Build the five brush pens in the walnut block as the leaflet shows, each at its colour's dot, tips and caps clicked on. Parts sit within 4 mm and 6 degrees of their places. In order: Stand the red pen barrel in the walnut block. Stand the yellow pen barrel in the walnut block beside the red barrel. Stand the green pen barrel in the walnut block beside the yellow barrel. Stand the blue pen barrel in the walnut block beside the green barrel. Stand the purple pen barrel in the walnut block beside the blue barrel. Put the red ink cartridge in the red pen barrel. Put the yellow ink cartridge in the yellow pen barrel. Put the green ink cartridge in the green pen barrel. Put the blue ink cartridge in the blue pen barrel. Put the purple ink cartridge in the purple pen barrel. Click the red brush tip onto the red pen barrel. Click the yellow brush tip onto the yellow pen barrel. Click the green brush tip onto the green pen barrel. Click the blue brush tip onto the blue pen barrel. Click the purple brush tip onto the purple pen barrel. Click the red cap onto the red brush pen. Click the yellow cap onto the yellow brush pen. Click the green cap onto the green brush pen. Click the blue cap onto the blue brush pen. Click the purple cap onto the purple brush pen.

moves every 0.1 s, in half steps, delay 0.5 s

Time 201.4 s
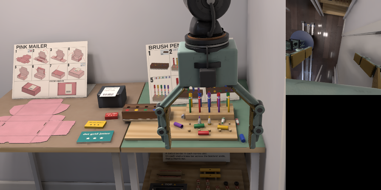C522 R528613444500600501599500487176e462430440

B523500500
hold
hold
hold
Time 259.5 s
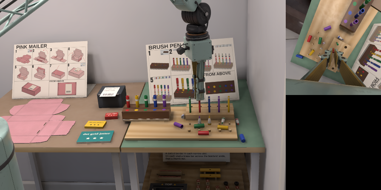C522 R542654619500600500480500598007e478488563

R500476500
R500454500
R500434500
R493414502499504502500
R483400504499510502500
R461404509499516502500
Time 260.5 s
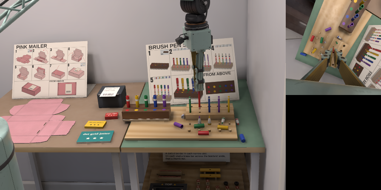C522 R541639619501600500482500598006e472475559

R362500529497520503500
R362498529499520504500
R362500529499520504500
R362500529499520504500
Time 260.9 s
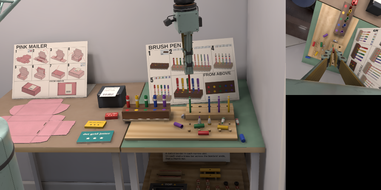C522 R526625623502600501496499600006e459462560

R362502529499520504500
R380506525500518503500
R402510521500516503500
R439514511
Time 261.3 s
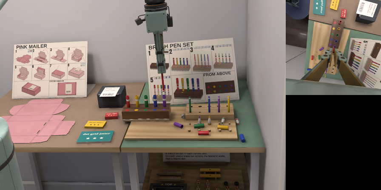C522 R498624628502600500510500599006e443454565

R469514506501504506500
R492512501
R499508502
hold
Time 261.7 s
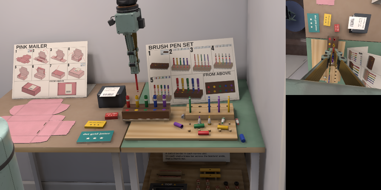C522 R472625634503600500524500597006e429450570

hold
R501502498
hold
hold
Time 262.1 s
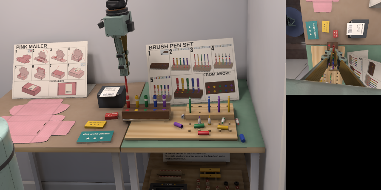C522 R466627635501600500527500596006e428451571

hold
hold
R500502500
R500504500
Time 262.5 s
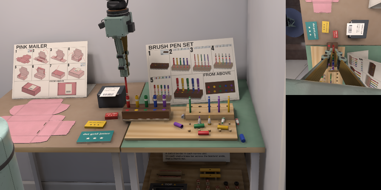C522 R466628635500600500527500596006e429451571

R500508500
R500510500
R500512500
R500512500
R500510500
hold
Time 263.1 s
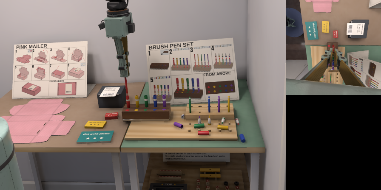C522 R466629635500600500527500596006e429451572

hold
hold
R500518500
R500540500
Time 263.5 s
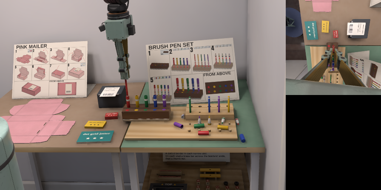C522 R466631635500600500527500596006e430453573

R502566501
R500578500
R500572500
R500554500
R500528497
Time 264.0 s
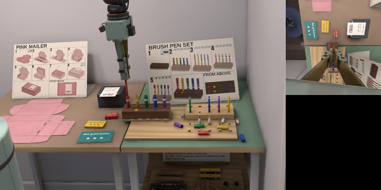C522 R466632635500600500527500596006e430453573

R501512498
hold
hold
hold
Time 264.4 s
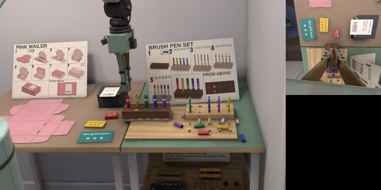C522 R466647635500600499527501596006e434463580

hold
R499500502500500500510
R499500502500500500507
hold
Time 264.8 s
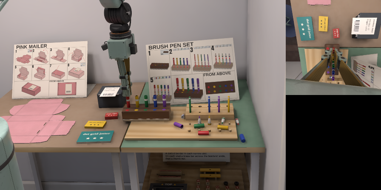C522 R466650635500600500527500596006e435465581

hold
hold
hold
hold
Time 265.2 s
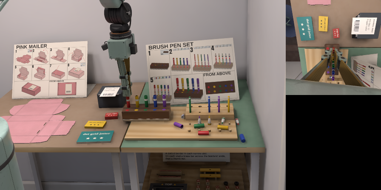C522 R466650635500600500527500596008e435465581

hold
R501488498
R504474498500500500504
R522460495
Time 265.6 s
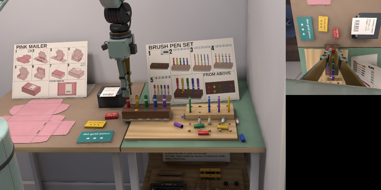C522 R466650635500600500527500596013e435465582

R545456493500498500500
R580466485
R605480480499496502500
R626494477500496500500
R630500475500496500500
R630500475
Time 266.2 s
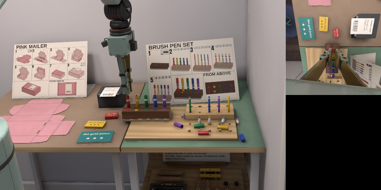C522 R469645634501600500526500596017e435461577

R631502476500496497500
R631502476
R630502475501496496500
R631500476501496496500
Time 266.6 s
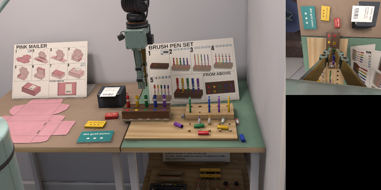C522 R491641630500600500524500597017e449464571

R630500475501496496500
R631500476501496496500
R631504474500496497500
R631504476501496496500
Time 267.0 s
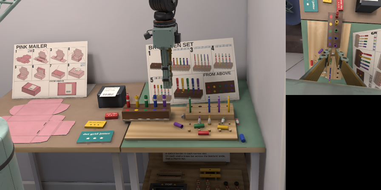C522 R517641625499600500521501598017e464472565

R626508477501496496500
R605518480
R580530485501498496500
R545534493
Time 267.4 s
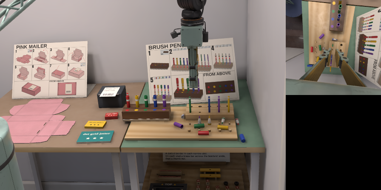C522 R541640621499600500519500598017e474480561

R521528497
R504518501
R500510503
R499504502
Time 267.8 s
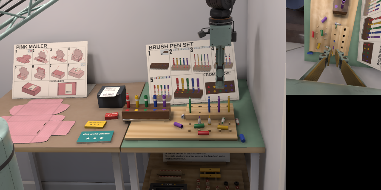C522 R566642616498600499516501599017e487494556

hold
hold
hold
hold
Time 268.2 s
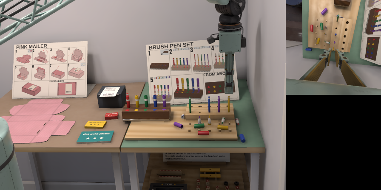C522 R572648615499600500515500599017e491501556

hold
hold
R500506500
R500514500
R500522500
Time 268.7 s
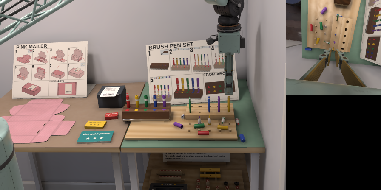C522 R572648615500600500515500599017e491501556

R500526500
R500524500
R499518502
R499510502
R500506500
hold
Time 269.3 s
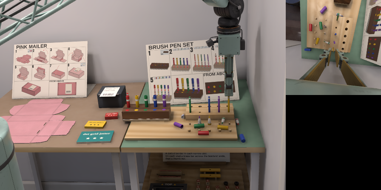C522 R572650615500600500515500599017e491502556

hold
R500498500500498500482
hold
hold
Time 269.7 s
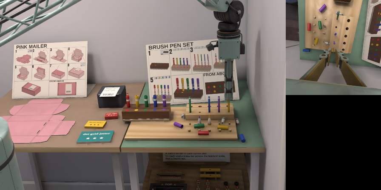C522 R572654615500600500515500599017e492505557

hold
hold
hold
hold
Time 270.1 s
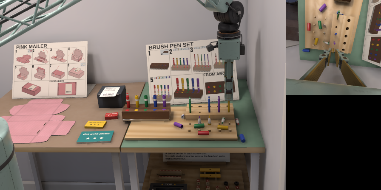C522 R572654615500600500515500599014e492505557

hold
R500490500
R500478500
R500456500
R499440502500502500500
R494422501500506500500
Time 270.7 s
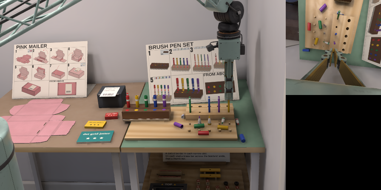C522 R572654615500600500515500599006e492505557

R487408503500510500500
R469406506499516502500
R450414510497522503500
R419442516497524503500
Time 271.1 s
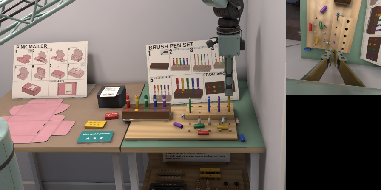C522 R572647615500600500515500599006e490500556

R394468521497526503500
R377490526497526503500
R372498526497526503500
R370500525497526503500
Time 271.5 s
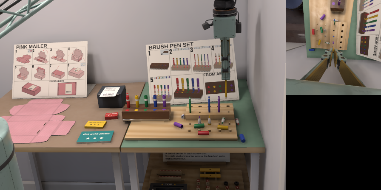C522 R568630616501600501524499597006e486489554

R367500525499526504500
R369500526499526504500
R370500525499526504500
R370500525499526504500
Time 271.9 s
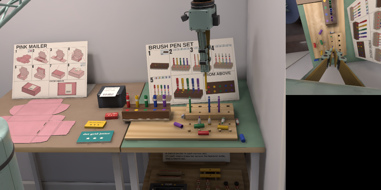C522 R546624620502600501541499591006e473473556

R370500525499526504500
R369502527499526504500
R372502526499526504500
R387506521499522504500
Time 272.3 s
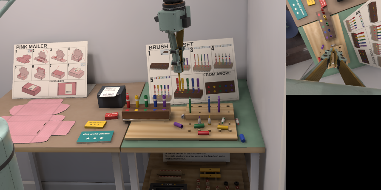C522 R516624626502600500560499580006e455460562

R411512517499518504500
R444514511501510506500
R472514505502506504500
R493510502
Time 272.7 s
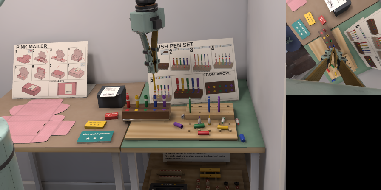C522 R492624631502600500572499569006e444455565

R500508500
hold
R500502500
hold
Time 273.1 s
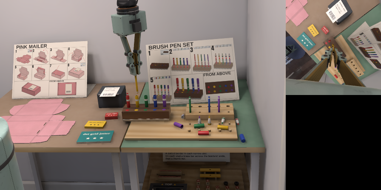C522 R476626633501600499579499561006e434452569

hold
hold
hold
hold
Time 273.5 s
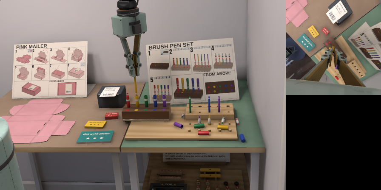C522 R476628633500600500580500560006e435453570

R500502500
R502504501
R502508501
R500510500
R500512500
R500512500
R500510500
R500506500
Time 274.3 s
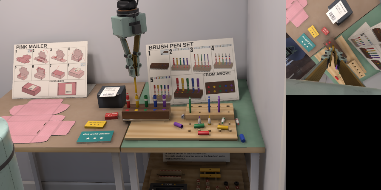C522 R476628634500600500580500560006e435453570

hold
hold
R500518500
R500538500
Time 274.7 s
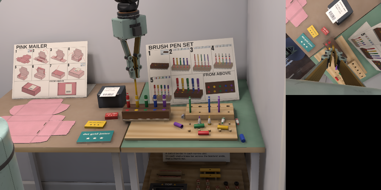C522 R476631634500600500580500560006e436455571

R500566500
R500578500
R500572500
R500552500
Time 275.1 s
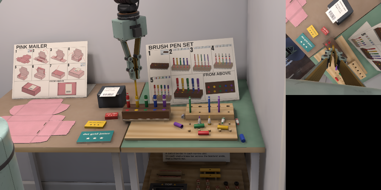C522 R476631634500600500580500560006e436455571

R500526500
R500514500
hold
hold
